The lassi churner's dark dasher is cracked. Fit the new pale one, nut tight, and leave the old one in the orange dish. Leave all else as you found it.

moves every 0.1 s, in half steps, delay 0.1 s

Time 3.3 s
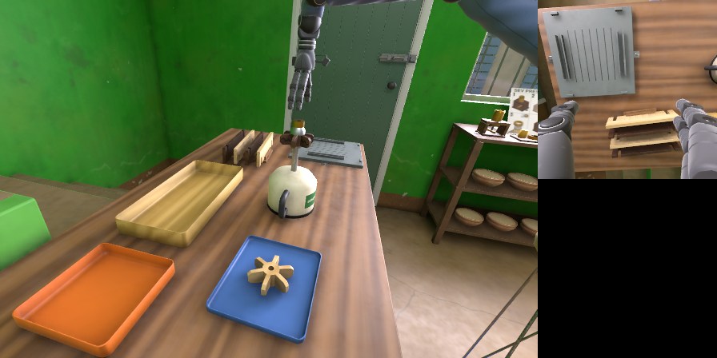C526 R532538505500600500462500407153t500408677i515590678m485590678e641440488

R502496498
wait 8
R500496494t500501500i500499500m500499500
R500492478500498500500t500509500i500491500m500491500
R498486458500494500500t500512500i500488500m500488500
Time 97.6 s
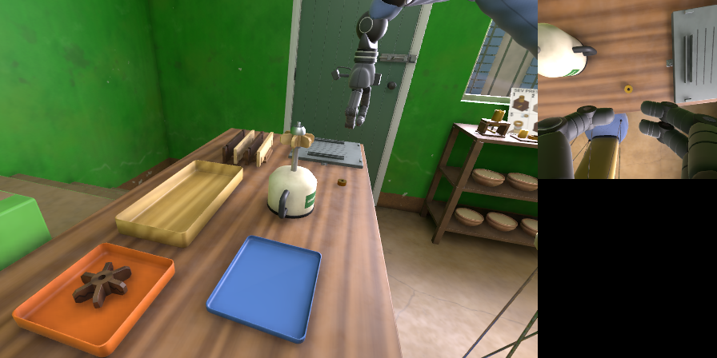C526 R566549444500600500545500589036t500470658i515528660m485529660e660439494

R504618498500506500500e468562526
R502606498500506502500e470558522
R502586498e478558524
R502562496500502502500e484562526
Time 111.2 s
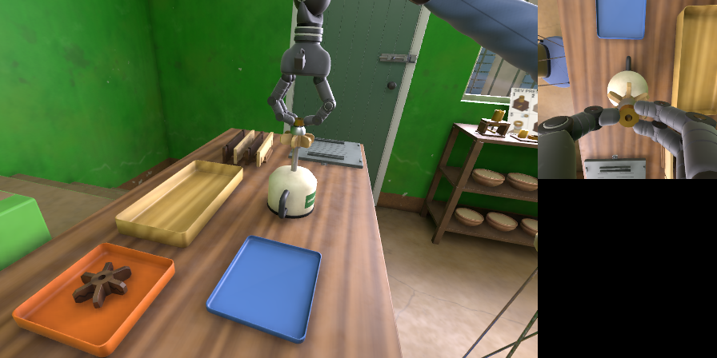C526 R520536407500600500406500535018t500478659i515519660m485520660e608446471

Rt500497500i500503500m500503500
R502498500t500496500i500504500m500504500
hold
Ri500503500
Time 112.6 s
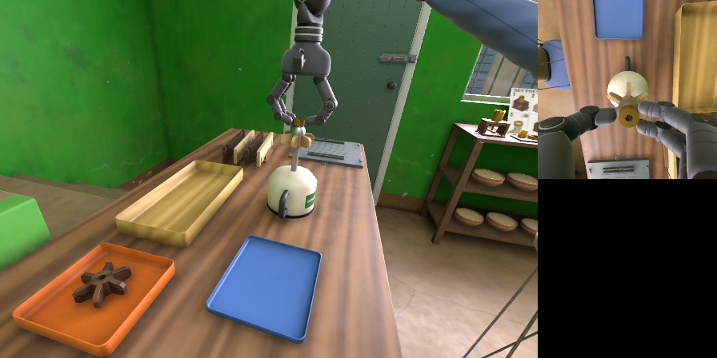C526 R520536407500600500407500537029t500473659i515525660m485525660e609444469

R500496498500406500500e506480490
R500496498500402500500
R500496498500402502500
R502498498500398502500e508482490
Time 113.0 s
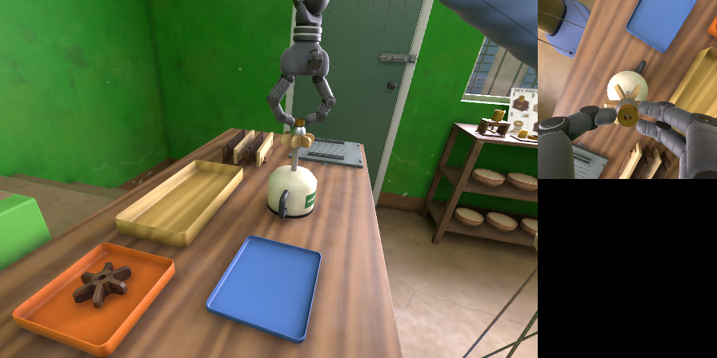C526 R519536408500600500403500477029t500473659i515525660m485525660e610439467

R502498498500398502500
R502496496500398500500
R500496496500398500500e504480486
R500498498500396502500
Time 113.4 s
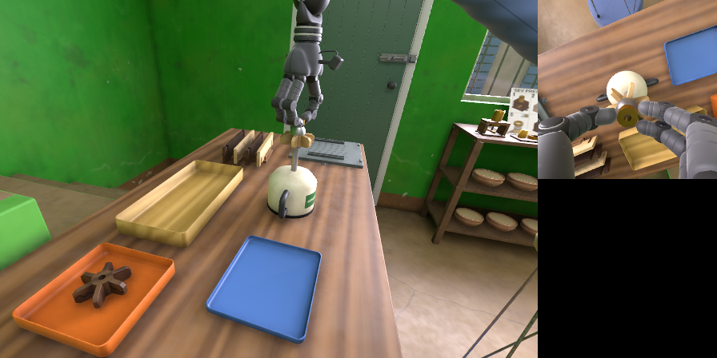C526 R520536408500600500443500418029t500473659i515525660m485525660e612435465

R502498498500396502500e508476486
R502498498500396502500
R502496496500396502500
R502498496500398502500e506478480
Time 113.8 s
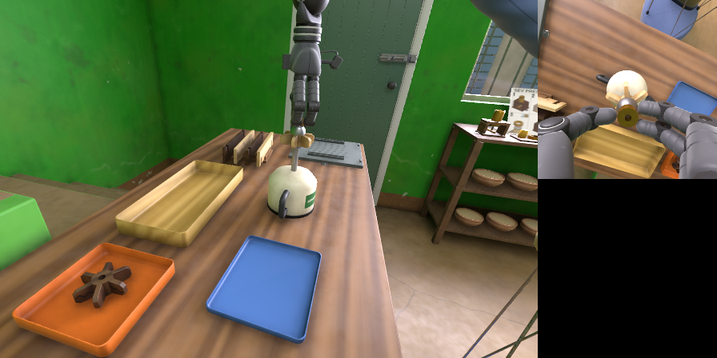C526 R519536408500600500515500401029t500473659i515525660m485525660e614429461

R500496496502398502500
R500496496502398502500
R500496498500398500500e506476478
R502498498500398500500
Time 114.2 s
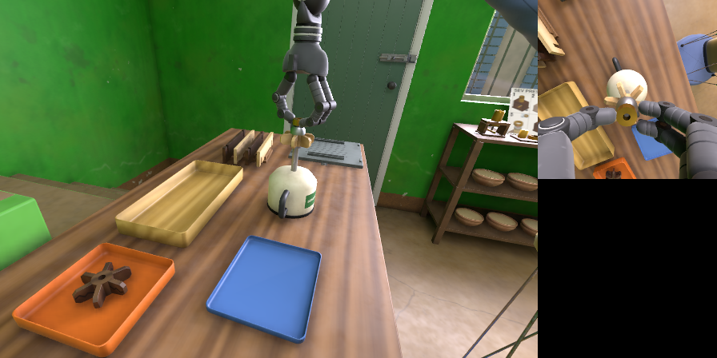C526 R519536407500600500578500438030t500473659i515525660m485525660e616424457

R502498498500398502500
R502498498500398502500e508476476
R502496496500396500500
R502496494500396500500
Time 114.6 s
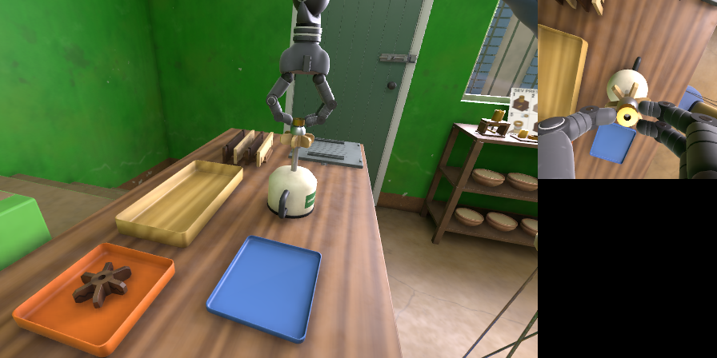C526 R519536408500600500600500507030t500473659i515525660m485525660e618418452

R500498496500398502500e508476472
R500498498500396502500
R502496496500394502500
R502496496500392502500e506474468
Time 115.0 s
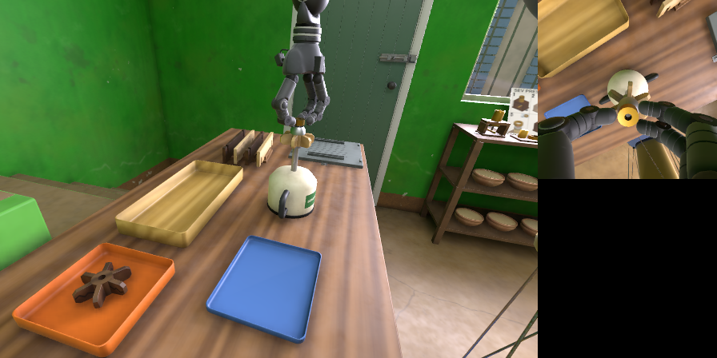C526 R519536407500600500568500574030t500473659i515525660m485525660e620412444

R502498498500392500500
R502498498500392500500
R500498498498392500500t500503499i500499500m500499500e506478460
R500496498498396502500t500506499i500495500m500495500
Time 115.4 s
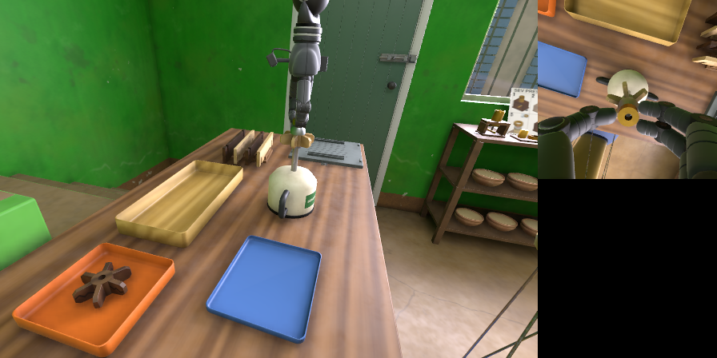C526 R519536407500600500496500600030t500473659i515525660m485525660e621406437

R502496496500400502500
R502496498500422502500t500504500i500495500e500492482
R502498498500460500500t500498500i500495500m500501500
Ri500495500
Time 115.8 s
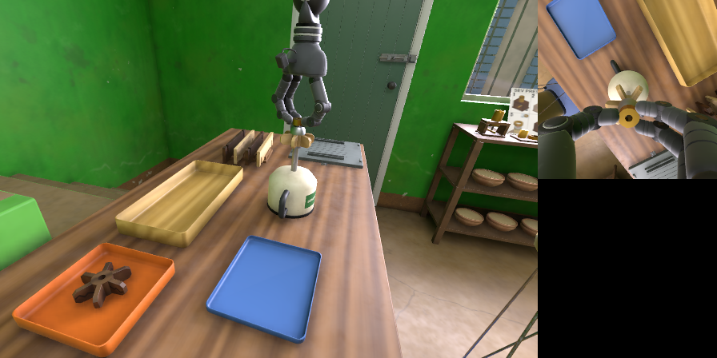C526 R519536407500600500433500574021t500478659i515520660m485522660e623402429

Rt500500499i500500499m500499499
R502498496t500505498i500499499m500496499
R502498496500524500500t500506498i500499499m500495499e490522538
R502496496500564500500t500503499m500497499e484546576
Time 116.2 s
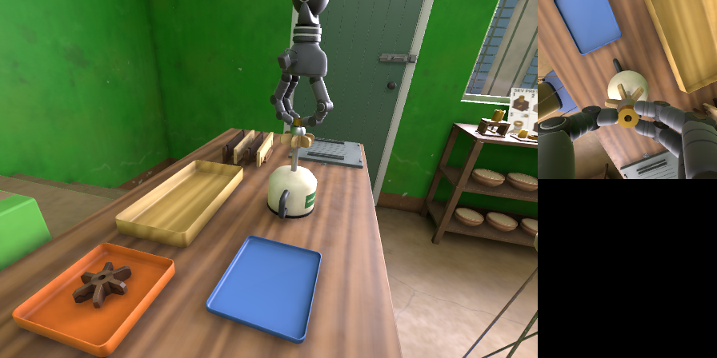C526 R519536408500600500430500571021t500477658i515519660m485521660e623402429

R502496500500594500500t500503499i500497499m500496498
R502496500500604500500i500496498m500495498
R502496496502604498500t500505498i500496498
R502496496502604498500i500495498
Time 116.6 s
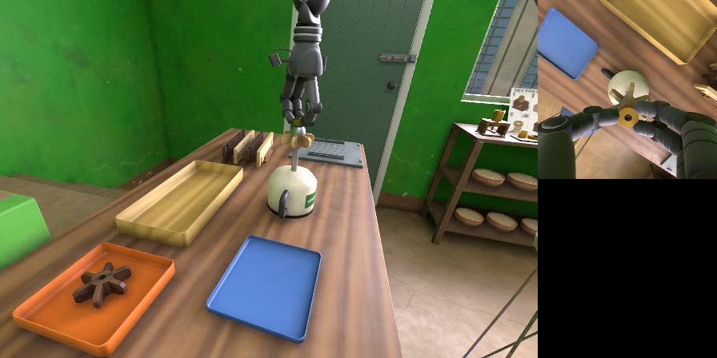C526 R519536408500600499480500598019t500478658i515519660m485519659e621409442

R502498496500606498500t500507497i500494497m500496498
R502496498500604500500t500506497
R502498498500604500500e486532530
R502496496500606500500
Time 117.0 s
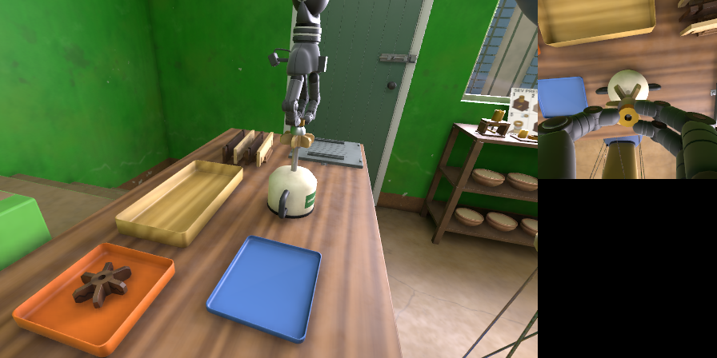C526 R519536408500600500552500585019t500478658i515519660m485519659e618416450

R504496496500606498500
R504496496500604498500e486530524
R504496496500604500500
R504496496502604500500
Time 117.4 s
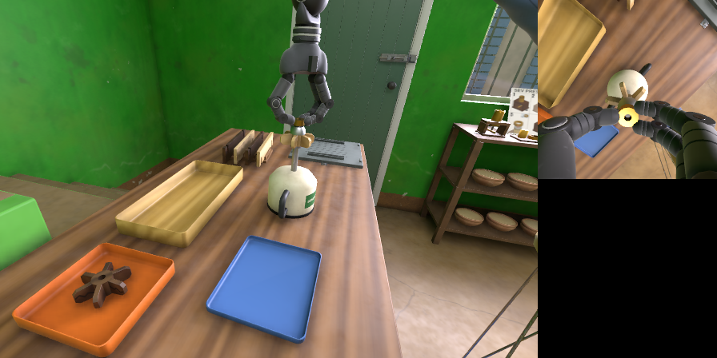C526 R519536408500600500597500525018t500478658i515518660m485518659e616422455

R504496496500604500500e486530522
R502496496500604498500
R502496496500602500500
R502496496500602500500e488528518
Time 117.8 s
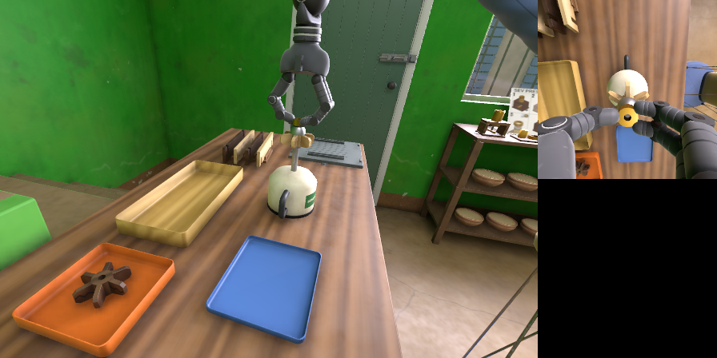C526 R519536408500600500588500452019t500477658i515518660m485518659e614428460

R502496496500600500500
R502496496500600498500
R502496496500600498500e488526512
R502496496502600500500
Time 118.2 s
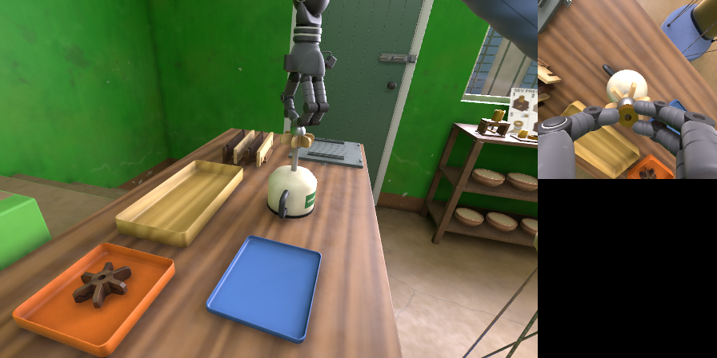C526 R519536408500600500542500409019t500477658i515518660m485518659e612433464

R502496496502598500500t500508497i500493496m500495499
R502496496500598500500e490524512
R502496496500600498500
R502498496500598498500e496500498
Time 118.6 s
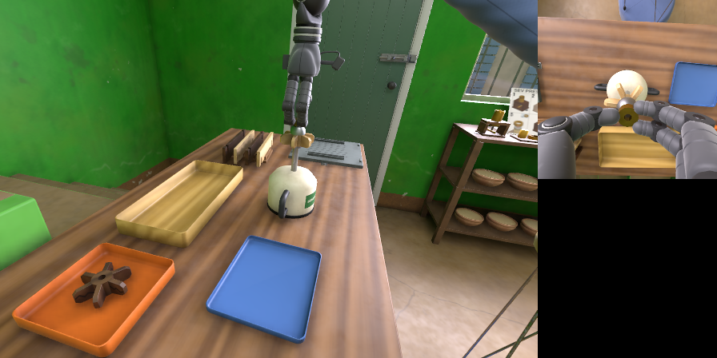C526 R519536408500600500463500407018t500478658i515518660m485519659e611438466

R502498496500594498500e502490494
R502496496502592500500
R502498496500596500500e492518508
R500498496500598498500t500505497i500495497m500496498e494512504
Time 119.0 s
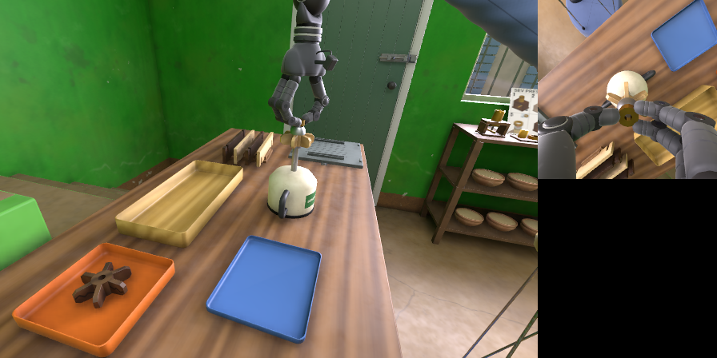C526 R519536408500600500412500452018t500478658i515518660m485519660e611438466

R500498496500596498500t500502499i500498499m500499499e498492492
R500498496500592498500t500499500i500501500m500501500
R502496498500570500500t500498500i500503500m500503500e496506502
R502498498500534500500t500497500i500504500m500504500
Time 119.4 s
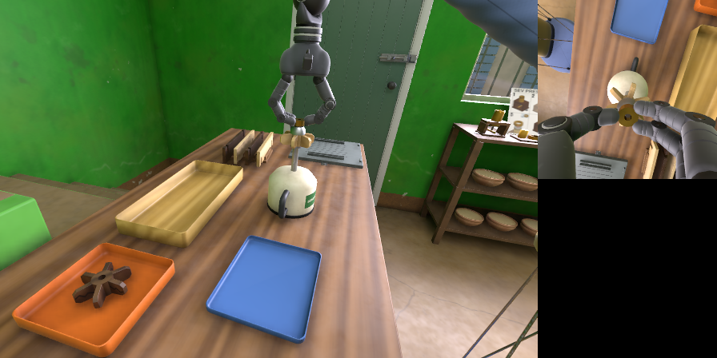C526 R519536407500600500402500520019t500477659i515518660m485519660e611438466

Rt500496500i500505500m500505500
Ri500504500
Rt500499500i500503500
hold
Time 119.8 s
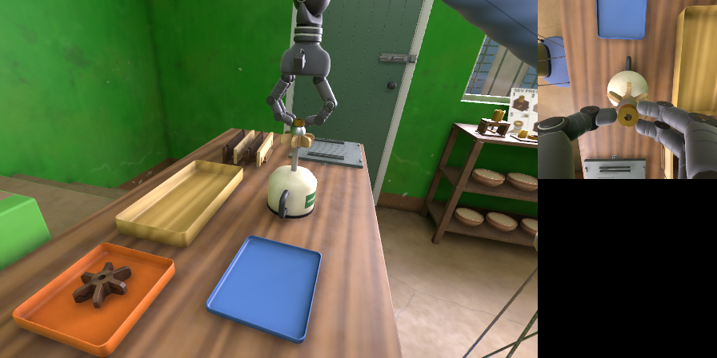C526 R520536407500600500406500534028t500473659i515523660m485524660e611438467

hold
R500498500
hold
hold
R502496496500494500500e500496496
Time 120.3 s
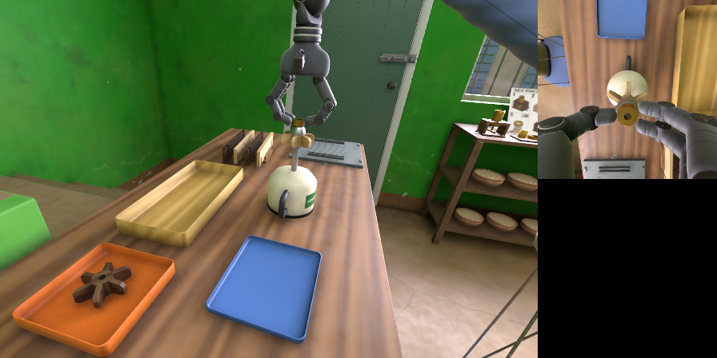C526 R519537408500600500406500534029t500473659i515525660m485525660e611438467

R502496496500460500500e506480488
R502496496500424500500
R502498498500404502500e508476486
R502498498500400502500
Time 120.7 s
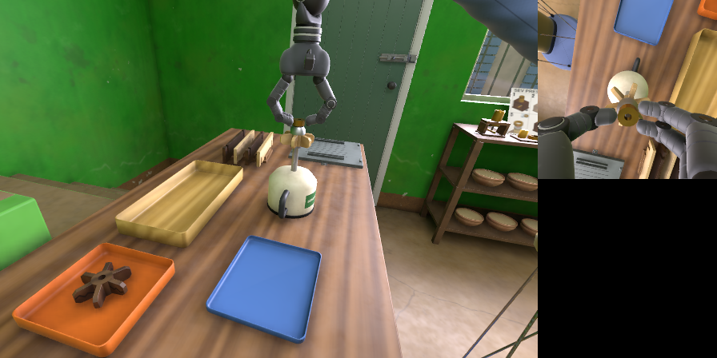C526 R520536408500600500400500498029t500473659i515525660m485525660e612435465

R502498498500400502500
R500496498500400502500e506480484
R500496498500400500500
R500496496500398500500e506474478
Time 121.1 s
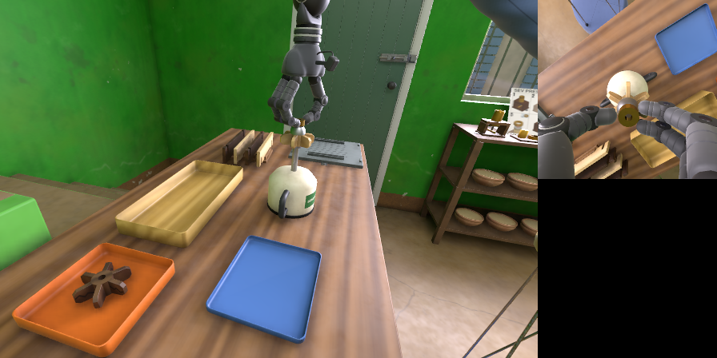C526 R519536408500600500427500432029t500473659i515525660m485525660e614430462

R500498496500396502500
R502498498500396502500
R502498498500396502500e508476478
R500496496500396502500
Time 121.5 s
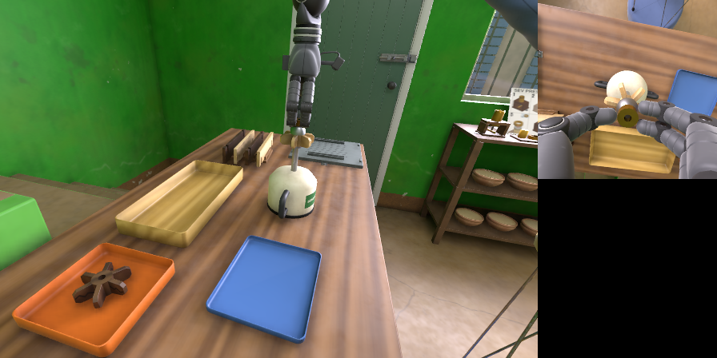C526 R520537408500600500493500400029t500473659i515525660m485525660e616425457

R502496496500396502500
R502496498500396502500e506474474
R502498498500396502500
R500496496500396502500
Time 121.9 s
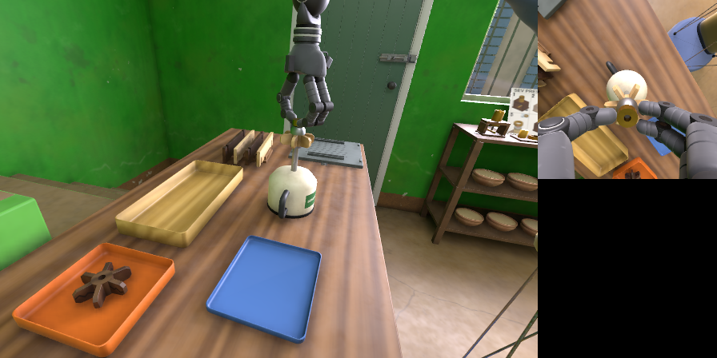C526 R519536408500600500563500422029t500473659i515525660m485525660e618419452

R502498496500396502500e504476468
R500498498500396502500
R502498496500396502500
R502496496500394502500e504474464
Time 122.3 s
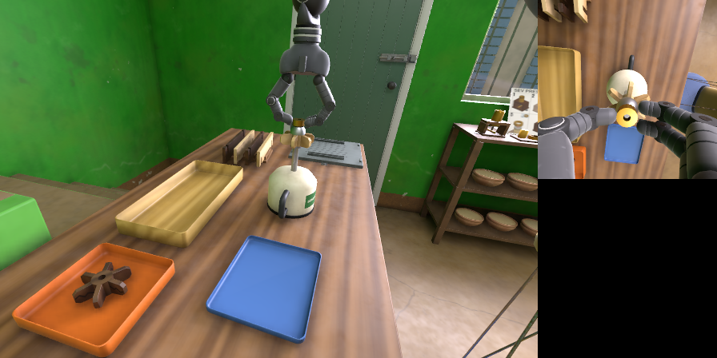C526 R519537408500600499599500487029t500473659i515525660m485525660e620412445

R502496496500396502500
R500496496500396502500
R500498498500394502500e502478460
R502498498500392502500
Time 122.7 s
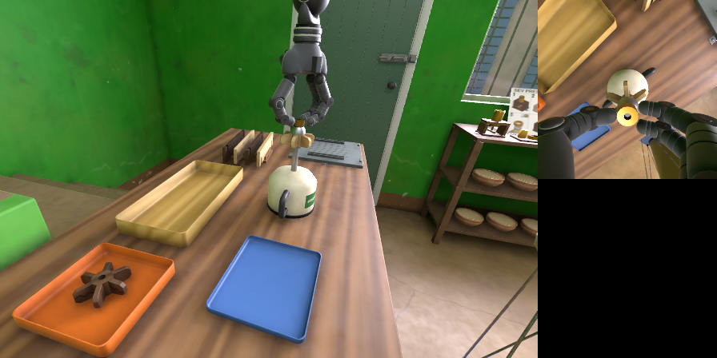C526 R519536408500600500581500559029t500473659i515525660m485525660e622407438

R502496496500394502500
R502498498500398500500e498492478
R502498498500400500500e496500494
R502498498500400502500e496504504
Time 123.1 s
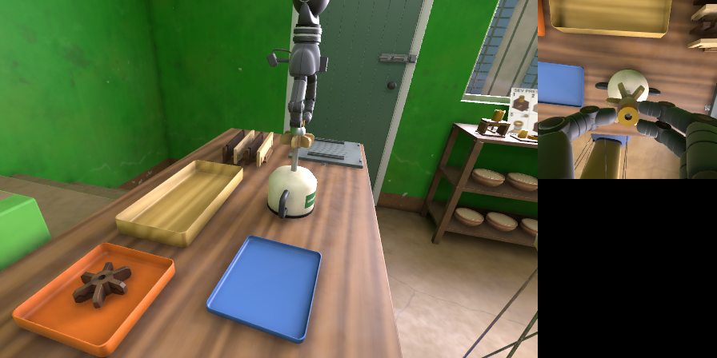C526 R519536408500600500518500598029t500473659i515525660m485525660e623402429

R502498498500400502500t500506500i500496500m500496500e496504504
R502498498500400502500i500495500m500495500e494504502
R502498496500402500500t500506500i500495500e494506502
R500496498500430500500t500499500i500495500m500495500
